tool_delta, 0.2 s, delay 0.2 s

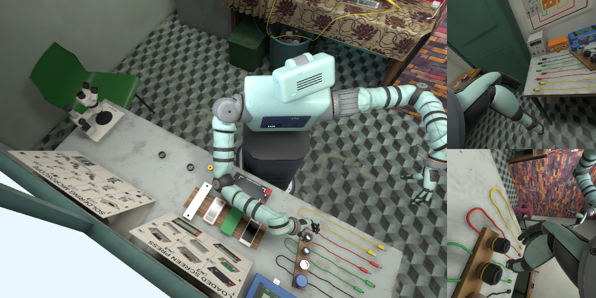R 286 1074 160, 40 76 -51, 78 0 62, 46, tips 13 10 104, 18 68 105, 3 69 105. L 633 931 296, -31 95 -5, -8 2 100, 81, tips 13 10 103, 18 -89 104, 3 -90 105. Base. Camera 1159, -5 89 46, 100 5 0

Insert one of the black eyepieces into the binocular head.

R504500506499500499501t500500500i500500500m500500500 L500500500 B500500500
